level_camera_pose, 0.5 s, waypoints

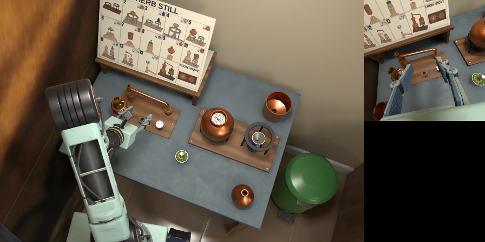R -149 1225 500, 30 68 67, 91 0 -41, 61. Base. Camera 1416, 0 93 36, 100 0 0
R463806375530568567591500459061 B500500500

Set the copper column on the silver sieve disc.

R416820371505567574600499495085
